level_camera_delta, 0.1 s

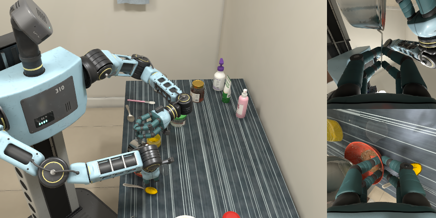R -49 1045 900, -6 90 44, 30 44 -85, 0, tips 18 -7 129, 19 5 130, -19 7 131, -19 -6 130. L -86 889 972, -79 14 -59, 57 -17 -81, 0, tips 19 6 130, 19 -5 131, -19 -5 131, -19 6 131. Camera 1080, 1 63 78, 100 -1 0

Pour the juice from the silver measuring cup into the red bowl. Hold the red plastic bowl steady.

R500500500500500500500t500524485i500464470m500462470r500537470 L507503491508500506500t500477486i500537468m500537467r500463471
